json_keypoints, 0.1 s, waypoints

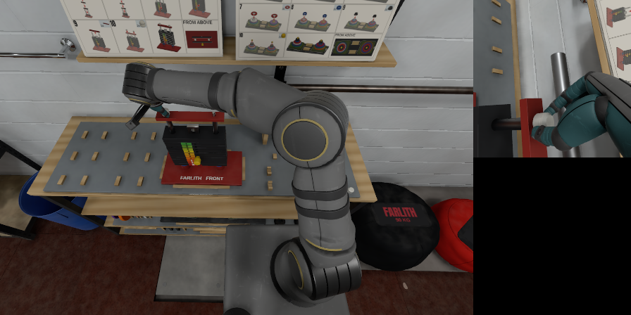R 458 373 342, 20 -23 -95, 78 63 1, 9, tips 14 23 104, 13 52 106, 5 38 53. Base. Head 0 57. Camera 15 165 787, 54 0 -84, 0 -100 0
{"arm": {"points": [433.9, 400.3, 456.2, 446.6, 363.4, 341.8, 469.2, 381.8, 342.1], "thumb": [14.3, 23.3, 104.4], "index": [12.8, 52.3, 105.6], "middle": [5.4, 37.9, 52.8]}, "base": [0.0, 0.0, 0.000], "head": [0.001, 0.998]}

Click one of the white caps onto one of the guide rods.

{"arm": {"points": [435.8, 400.3, 457.3, 444.5, 361.8, 342.6, 471.7, 383.9, 342.6], "thumb": [13.8, 18.1, 104.4], "index": [12.7, 58.1, 105.7], "middle": [5.4, 38.0, 52.8]}, "base": [-0.4, 0.8, 0.001], "head": [-0.003, 0.998]}
